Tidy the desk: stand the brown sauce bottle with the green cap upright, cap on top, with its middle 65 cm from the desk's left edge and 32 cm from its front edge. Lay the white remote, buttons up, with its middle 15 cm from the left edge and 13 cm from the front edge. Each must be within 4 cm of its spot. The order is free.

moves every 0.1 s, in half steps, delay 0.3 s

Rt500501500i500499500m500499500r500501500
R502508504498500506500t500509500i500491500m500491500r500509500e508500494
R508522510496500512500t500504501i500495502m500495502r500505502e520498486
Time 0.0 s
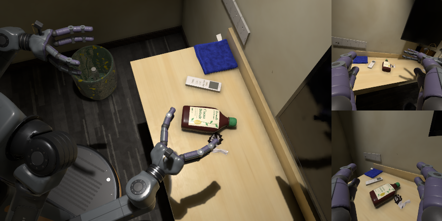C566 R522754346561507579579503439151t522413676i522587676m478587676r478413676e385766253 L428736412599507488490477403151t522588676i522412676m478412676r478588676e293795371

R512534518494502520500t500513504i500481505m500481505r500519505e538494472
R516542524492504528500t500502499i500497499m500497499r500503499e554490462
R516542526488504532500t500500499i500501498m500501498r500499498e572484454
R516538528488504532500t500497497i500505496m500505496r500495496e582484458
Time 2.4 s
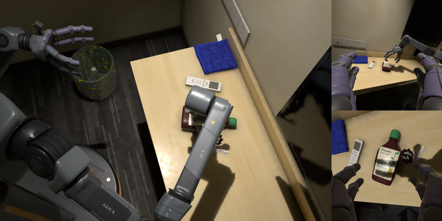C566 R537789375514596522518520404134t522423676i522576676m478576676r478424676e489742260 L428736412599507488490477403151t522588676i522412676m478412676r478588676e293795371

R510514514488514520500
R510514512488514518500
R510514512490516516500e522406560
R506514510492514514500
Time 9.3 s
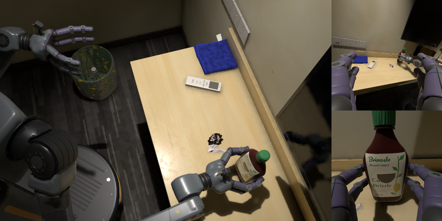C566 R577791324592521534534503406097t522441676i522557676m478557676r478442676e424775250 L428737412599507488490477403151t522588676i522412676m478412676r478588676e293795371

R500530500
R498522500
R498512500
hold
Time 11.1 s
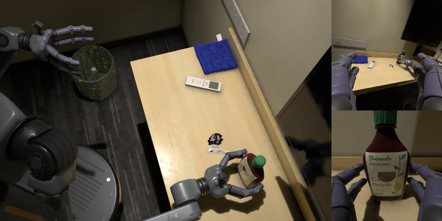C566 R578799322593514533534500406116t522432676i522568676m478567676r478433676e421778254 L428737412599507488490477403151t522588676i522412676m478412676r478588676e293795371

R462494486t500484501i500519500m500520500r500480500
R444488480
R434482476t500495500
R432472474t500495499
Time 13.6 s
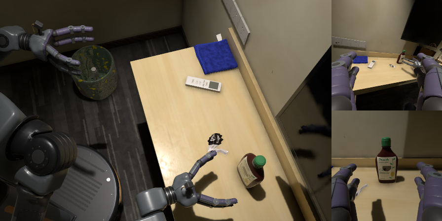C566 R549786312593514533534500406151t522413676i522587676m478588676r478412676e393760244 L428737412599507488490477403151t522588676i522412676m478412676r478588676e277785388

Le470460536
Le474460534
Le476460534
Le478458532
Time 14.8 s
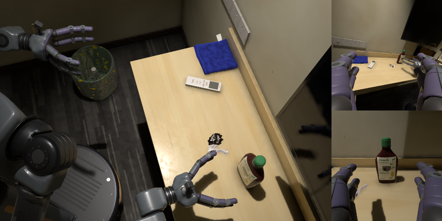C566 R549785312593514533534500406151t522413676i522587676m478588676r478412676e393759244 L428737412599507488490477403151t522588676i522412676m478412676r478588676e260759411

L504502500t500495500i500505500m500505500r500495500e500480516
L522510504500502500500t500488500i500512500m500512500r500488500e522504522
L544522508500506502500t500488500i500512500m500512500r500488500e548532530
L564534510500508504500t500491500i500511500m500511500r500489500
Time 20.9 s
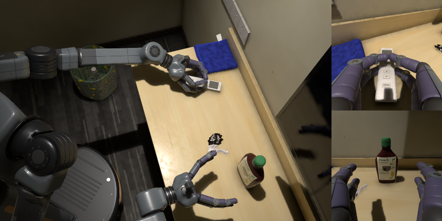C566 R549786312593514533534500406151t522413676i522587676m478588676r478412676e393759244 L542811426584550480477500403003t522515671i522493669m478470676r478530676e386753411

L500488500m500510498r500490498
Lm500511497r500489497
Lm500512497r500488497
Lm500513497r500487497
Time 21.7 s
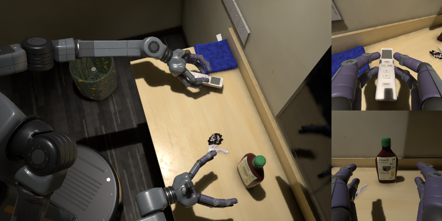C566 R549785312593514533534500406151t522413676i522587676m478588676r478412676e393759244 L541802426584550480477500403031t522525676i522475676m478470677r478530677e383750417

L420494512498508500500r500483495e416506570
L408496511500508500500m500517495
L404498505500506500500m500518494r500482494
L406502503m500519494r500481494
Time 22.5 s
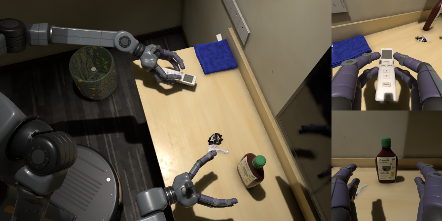C566 R549785312593514533534500406151t522413676i522587676m478588676r478412676e393759244 L510802429583550474471500404031t522525676i522475676m478470677r478530677e353753439

L492534500500500500500m500522493r500478493
L498530502m500523492r500477492
L500522500r500476492
Lm500524492
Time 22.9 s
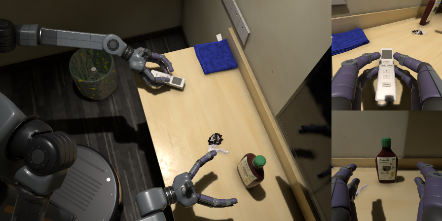C566 R549785312593514533534500406151t522413676i522587676m478588676r478412676e393760244 L500808429583550474470500405031t522525676i522475676m478470677r478530677e341756441

L500502500m500525491r500475491
Lr500474491
Lm500526491
Lt500504500i500496500m500523491r500477491
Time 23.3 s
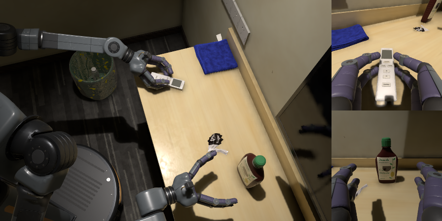C566 R549785312593514533534500406151t522413676i522587676m478588676r478412676e393760244 L500812429583550474470500404031t522525676i522475676m478470676r478530677e342759439

Lt500512500i500488500m500514493r500485493
Lt500512500i500488500m500512493r500487493
Lm500511494r500489494
Lm500510496r500490495
Lm500509497r500492497
L500496498t500502500i500498500m500506498r500495498
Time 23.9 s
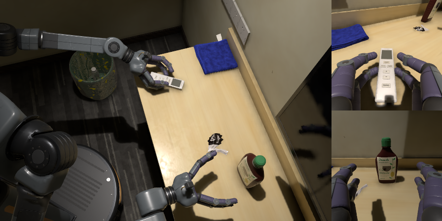C566 R549785312593514533534500406151t522413676i522587676m478588676r478412676e393760244 L500813429583550474470500404053t522537676i522464676m478470674r478530674e342759439

L500480500t500510500i500490500m500495500r500506500
L498456502t500518500i500482500m500482502r500518502
L494432502t500524500i500475500m500468502r500531502
L488420502t500524500i500473500m500462502r500537502e486442534
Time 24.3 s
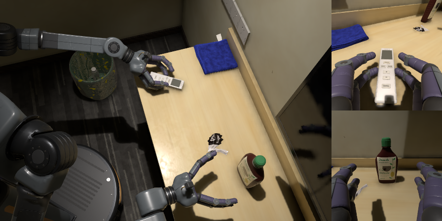C566 R549785312593514533534500406151t522413676i522587676m478588676r478412676e393760244 L500812429583550474470500404058t522539676i522461676m478469673r478531673e342759440

L484418506t500525500i500472500m500464501r500533501
L482426506t500521500i500477500m500471500r500524501
L482438504t500516499i500484499r500518499
L486452504r500510499
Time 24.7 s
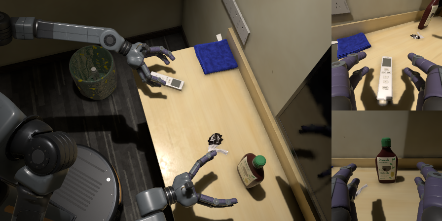C566 R549785312593514533534500406151t522413676i522587676m478588676r478412676e393759244 L499796429583550475471500404115t522567677i522433677m478435677r478564676e339750445

L492474504t500504500
L498490500t500502500r500502500
hold
hold
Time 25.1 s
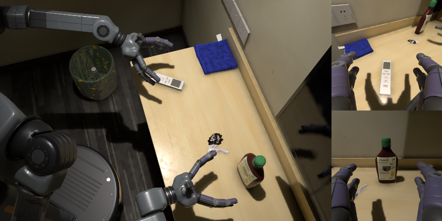C566 R549785312593514533534500406151t522413676i522587676m478588676r478412676e393759244 L495784431583550475471500404151t522587676i522413676m478412676r478586676e335741450

hold
hold
hold
hold
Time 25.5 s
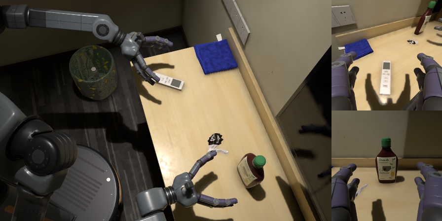C566 R549785312593514533534500406151t522413676i522587676m478588676r478412676e393759244 L495784431583550474470500404151t522588676i522413676m478412676r478588676e335740450

hold
L500500500
hold
hold
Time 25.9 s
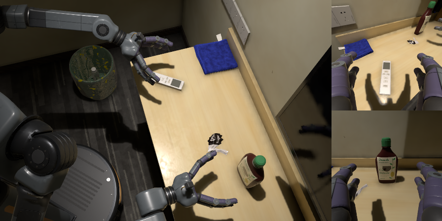C566 R549785312593514533534500406151t522413676i522587676m478588676r478412676e393759244 L495784431583550474470500404151t522588676i522413676m478412676r478588676e335740450

hold
hold
hold
hold
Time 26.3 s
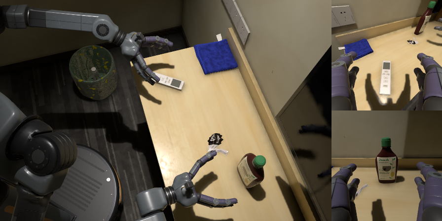C566 R549785312593514533534500406151t522413676i522587676m478588676r478412676e393759244 L495784431583550474470500404151t522588676i522413676m478412676r478588676e335740450

done
